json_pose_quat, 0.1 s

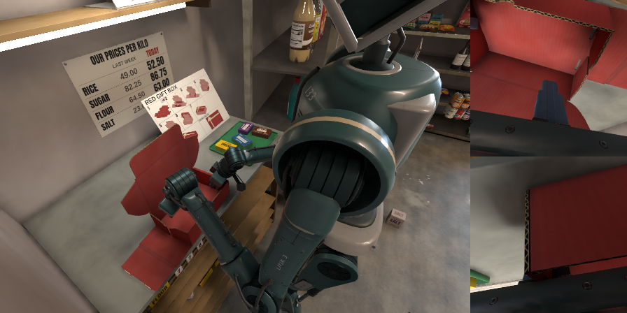R 434 31 28, 52 -2 -85, 3 100 -1, 9. L 440 223 124, 46 -19 -87, 11 98 -16, 0. Base. Camera 51 514 698, 37 -65 -66, -89 -46 -5
{"right": {"position": [0.434, 0.031, 0.028], "rotation": [0.270, 0.013, 0.963, -0.008], "gripper": 0.009}, "left": {"position": [0.440, 0.223, 0.124], "rotation": [0.243, 0.033, 0.965, -0.089], "gripper": 0.000}, "base": [0.000, 0.000, 0.000]}

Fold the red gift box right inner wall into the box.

{"right": {"position": [0.439, 0.026, 0.026], "rotation": [0.276, 0.005, 0.961, -0.009], "gripper": 0.000}, "left": {"position": [0.440, 0.228, 0.124], "rotation": [0.248, 0.030, 0.965, -0.085]}}
